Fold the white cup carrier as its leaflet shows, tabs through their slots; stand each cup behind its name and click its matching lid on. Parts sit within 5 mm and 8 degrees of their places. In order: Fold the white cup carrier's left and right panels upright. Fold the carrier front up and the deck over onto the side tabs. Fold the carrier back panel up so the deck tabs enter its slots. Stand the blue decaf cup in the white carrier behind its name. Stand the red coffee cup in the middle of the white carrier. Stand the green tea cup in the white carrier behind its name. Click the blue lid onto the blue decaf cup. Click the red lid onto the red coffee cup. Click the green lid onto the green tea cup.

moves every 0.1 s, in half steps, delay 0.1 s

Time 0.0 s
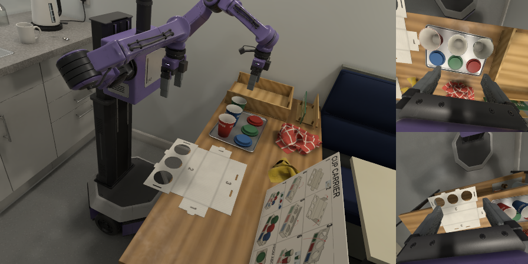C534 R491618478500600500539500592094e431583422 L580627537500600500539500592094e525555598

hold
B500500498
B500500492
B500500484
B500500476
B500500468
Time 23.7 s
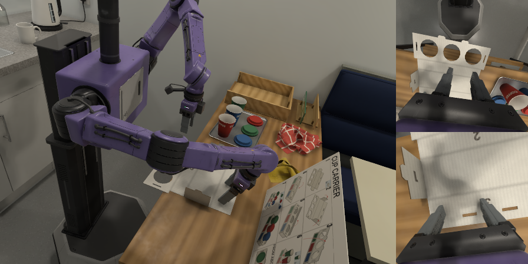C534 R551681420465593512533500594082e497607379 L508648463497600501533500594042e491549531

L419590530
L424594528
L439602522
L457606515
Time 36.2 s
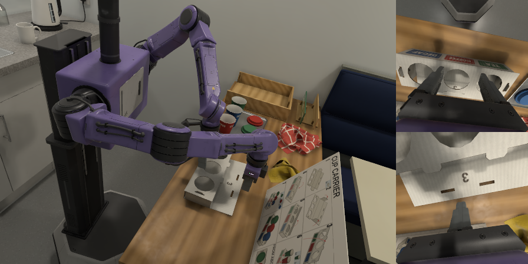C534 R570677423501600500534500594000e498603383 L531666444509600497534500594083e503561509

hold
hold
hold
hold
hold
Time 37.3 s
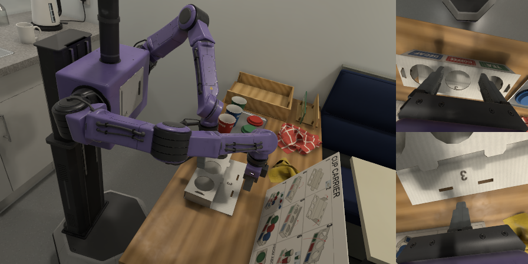C534 R571677424503600499534500594000e498603384 L531666443509599496534500594083e502561508

R501504498 L500502500502500501500
R500518496503498508500 L500512496504498511500
R499534493506496516500 L501524489508498520500
R495540496508496524500 L501534489507498519500
R492538498509498527500 L502534492
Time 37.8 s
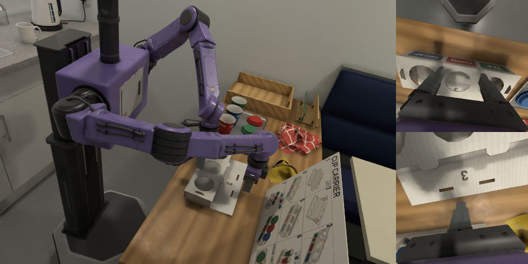C534 R571679423500600500533500594000e499605385 L530667443506600498533500594083e504563507

R485524504508500521500 L501524498
R479508508 L498514499
R479494508
R481480507
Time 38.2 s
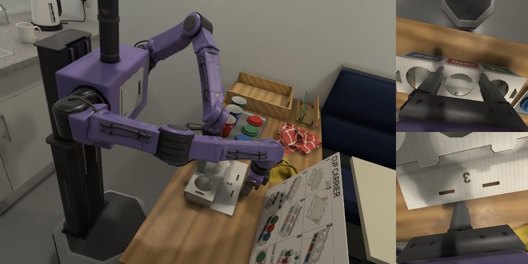C534 R569683423488599504533500595000e501609389 L531670442501600500533500594083e507566506

R478464509504502511500
R470454512506506520500
R458452518507510528500 L502514501500498500500
R450456521508510530500
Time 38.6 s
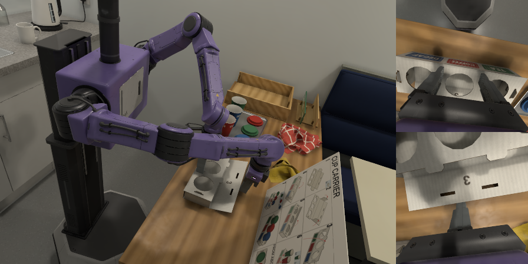C534 R567678423485599505534500594000e500606388 L530670442500600500533500594083e507566506

R448460521507512532500 L504514500
R448466520507512532500
R454472518505510527500
R457480515505506518500
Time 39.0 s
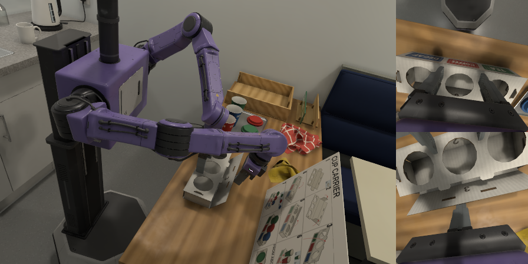C534 R560671426471595510539503592000e500604389 L530670442500600500533500594083e507567506

R463486513
R468490511
R471496510
R476500508
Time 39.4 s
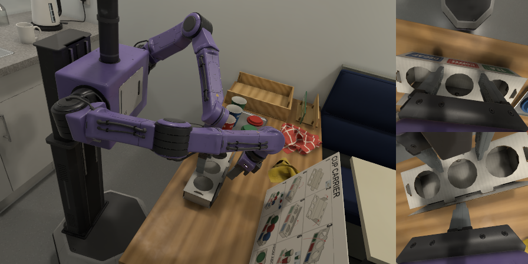C534 R553668429464593512541504591000e499602386 L530670442500600500533500594083e507567506

R484502506
R494502504
R511504496498506504500
R531502491496510505500 L504512500
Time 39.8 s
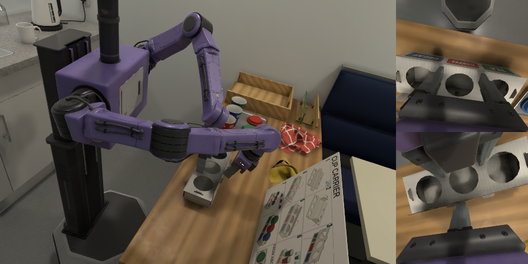C534 R551668429465593512541504591000e498601383 L530670442499600500533500594083e507567506

R551492482493518505500 L504500500
R563480479491520505500 L504486500
R552476483495516502500 L504480500
R534480490 L500478500
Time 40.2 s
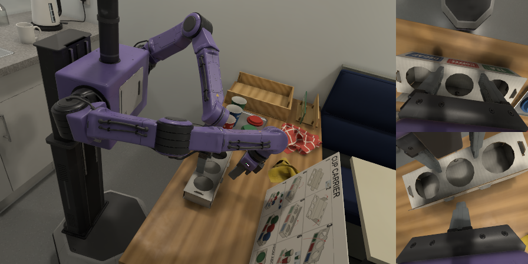C534 R557667427463592513548507587000e500603390 L531670442499600500533500594083e507566506

L497484501
hold
hold
hold
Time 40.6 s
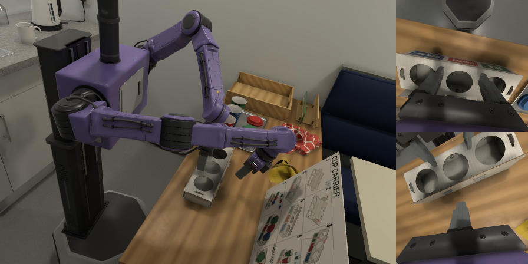C534 R561664426463592513551508585000e501603395 L530667442500600500532500595083e506565507

hold
L500500500
R495498497498500499540 L501498503500498500504
R472492480497498496540 L509486522500490500500
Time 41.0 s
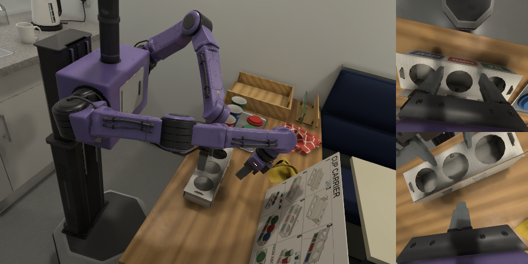C534 R561665426463592513551509585000e501603395 L531667442500600500532500595083e506565507

R444484460497494492540 L518474546500478500500e494478539
R417476442498492486540 L528464576500472500500e492470563
R398468431498490481536 L536462601500470500500e492468582
R387464426496490480500 L545466624500472500500e488470594
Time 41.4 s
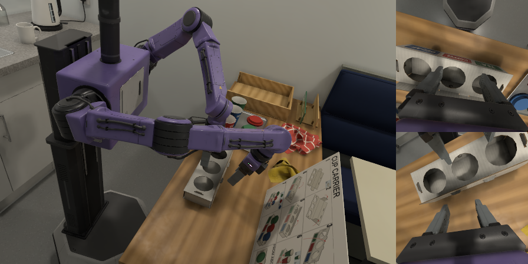C534 R555663421466594510550508586075e497598382 L533664447500600500524500597087e505562511

R383464424496488480500 L549470634500474500500e487474600
R382464423496488480500 L552474640502474501500e486480600
R380464422496488480500 L552474640502474501500e482484598
R381464421495488482500 L552474640502472501500e477488593
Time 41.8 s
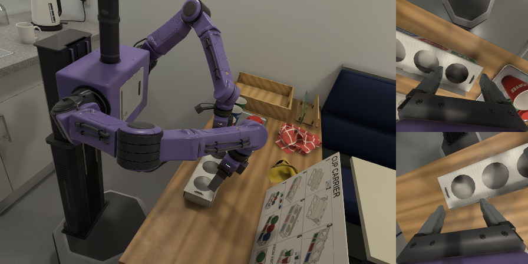C534 R537658409477597507545504589082e480591360 L541659467500600499509501600087e503558527

R381464419495488482500 L552474640500470500500e475492590
R381466419495488482500 L552476642502468501500e475496585
R382464421495488482500 L553476643503468499500e475500581
R381466421495488482500 L553476643503470499500
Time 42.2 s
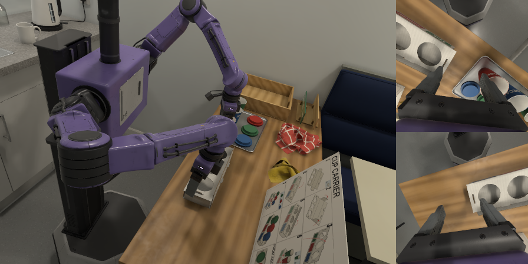C534 R519652396488599504540502592082e458590345 L549655489500600499493501600087e500556542

R382466421495488482500 L554476641503472499500
R400472435496488485500 L554476641500472500500
R435482460 L553478643500474500500e481516562
R469492481497496496500 L553486639502470501500e488518554
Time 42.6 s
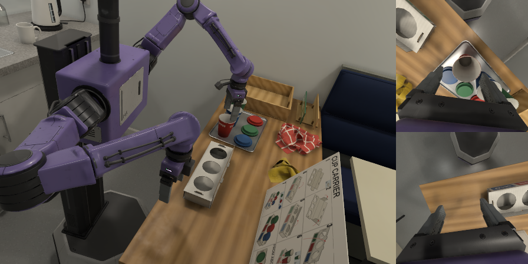C534 R501646384499600501534499594082e433600337 L557651511500600500478500597087e496557553

L551498631503466499500e494518541
L539506603503468499500e499516526
L525508563503476499500
L510506529
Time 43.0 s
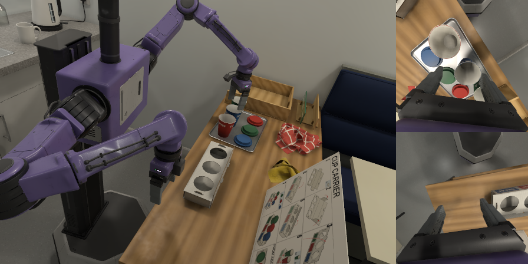C534 R497645382501600500533500595082e428604336 L565650531500600499461500592087e495560561

hold
hold
hold
hold
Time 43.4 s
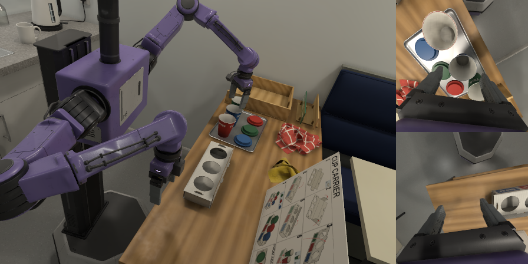C534 R497645382500600500533500595082e428604336 L566651535500600500456500590087e495561562

hold
hold
L497526501
L496552505
L496568505
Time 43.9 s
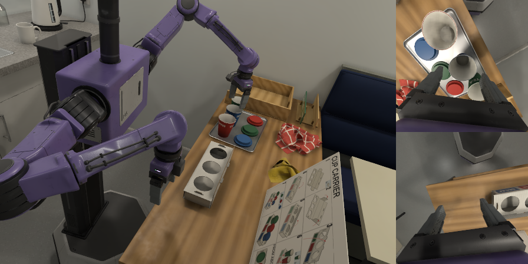C534 R497645382500600500533500595082e428604336 L566651535500600500456500590087e495561561

L498564504
L499546502
L500526500
L498512499
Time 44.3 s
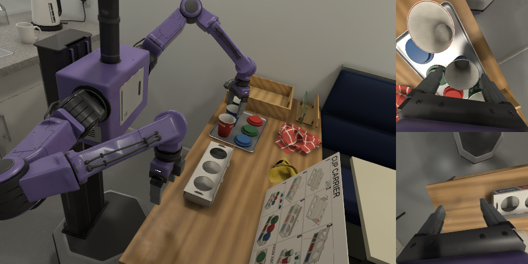C534 R497645382500600500533500595082e428604336 L566661536500600500456500590087e498563561

hold
hold
L499500502500500500497
hold
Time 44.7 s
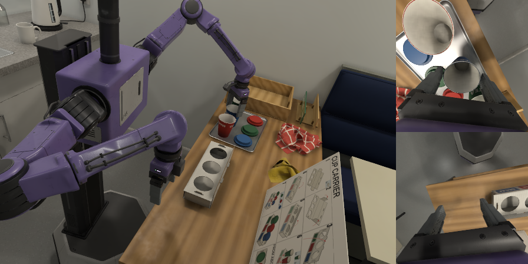C534 R497645382500600500533500595082e428604336 L566663535500600500456500590087e499564561

hold
L500500500500500500497
hold
L500500500500500500497
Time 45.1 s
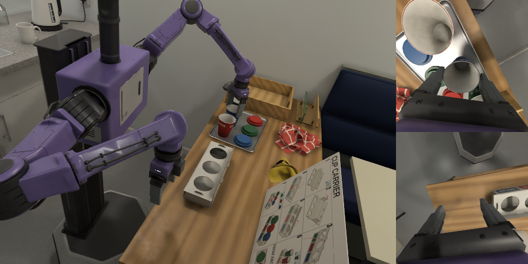C534 R497645382500600500533500595082e428604336 L566663536500600500456500590081e499564561

hold
L500500500500500500497
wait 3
L500500500500500500497
hold
hold
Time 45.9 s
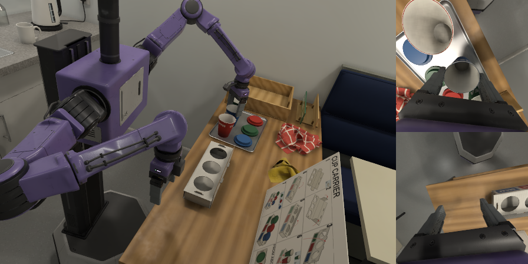C534 R497645382500600500533500595082e428604336 L566663536500600500456500590075e499564561

Le499512520
Le499532544
L500500500500500500497e498550564
R499500502 Le499564572
Le499570571
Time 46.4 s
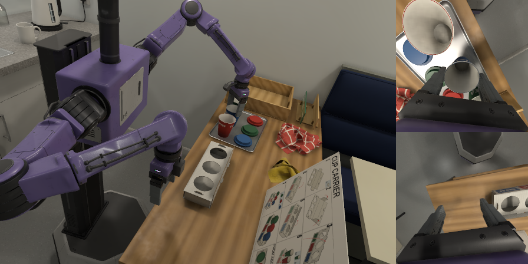C534 R497645382500600500533500595082e428604336 L566663535500600500456500590074e499567566

Le499576566
Le500580560
Le499580553
L500498500e499576544
